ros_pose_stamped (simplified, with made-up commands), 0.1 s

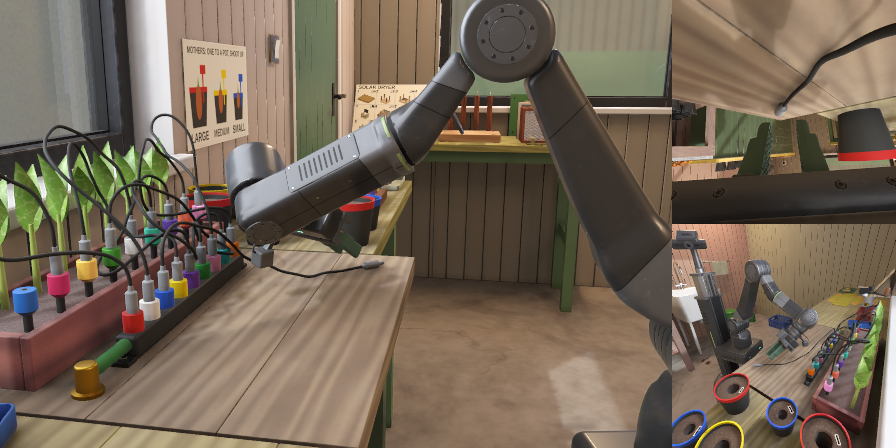R 482 -298 48, -57 -58 -59, 71 -70 0, 24. Base. Camera 522 716 314, -2 -98 -22, -100 2 0
pose: {position: {x: 0.4816, y: -0.2984, z: 0.0483}, orientation: {x: 0.822, y: 0.343, z: -0.418, w: 0.177}}
gripper: {position: 0.0242}
base: {forward: 0.0000, left: 0.0000, turn_left: 0.000}

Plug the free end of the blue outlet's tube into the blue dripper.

pose: {position: {x: 0.4746, y: -0.3049, z: 0.0456}, orientation: {x: 0.829, y: 0.325, z: -0.422, w: 0.167}}
base: {forward: 0.0002, left: 0.0001, turn_left: 0.000}
